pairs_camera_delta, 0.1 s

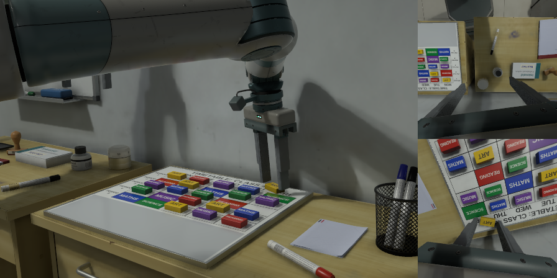R 147 92 1055, 12 96 26, -49 -17 86, 56. L -319 -145 1225, 2 98 21, -88 -8 47, 128. Base. Camera 1107, -3 -98 -22

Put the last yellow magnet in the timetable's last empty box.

R: position x=+1 y=+7 z=+2 rotation rx=+0.4 ry=+0.0 rz=+0.1 grip=-7 | L: position x=+0 y=+0 z=+0 | base forward=+0 left=+0 turn_left=+0.0
